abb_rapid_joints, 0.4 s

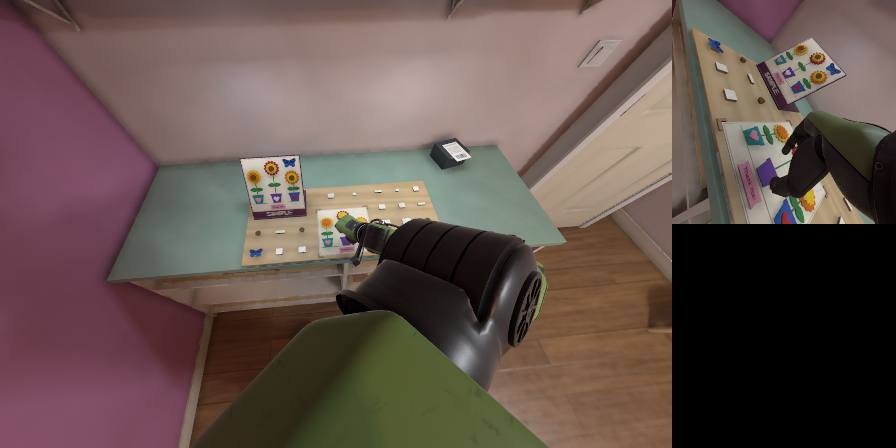R joints -33 41 114 -40 35, 345 -361 56, 12 -19 -97, 99 -3 13, 23, tips 15 20 124, 15 74 125, 7 43 74, -10 40 66. Torso joints 814. Base. Head -46 57. Camera 98 -51 756, 37 -39 -84, -72 -69 0
MoveAbsJ [-33.4,41.2,114.3,-39.7,35.0], vmax, fine, tool0;
g_MoveTo 23.1;
Set_thumb [14.9,20.3,124.2];
Set_index [15.2,73.6,125.2];
Set_middle [6.6,43.2,73.8];
Set_ring [-9.9,39.8,66.3];
Set_torso [814.4];
Set_base [0.0,0.0,0.0];
Set_head [-46.3,57.5];

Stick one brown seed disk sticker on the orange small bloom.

MoveAbsJ [-21.7,27.3,109.7,-39.8,35.6], vmax, fine, tool0;
g_MoveTo 23.2;
Set_thumb [15.0,20.1,125.0];
Set_index [15.2,73.3,125.2];
Set_middle [6.6,43.2,73.5];
Set_ring [-9.9,39.7,66.3];
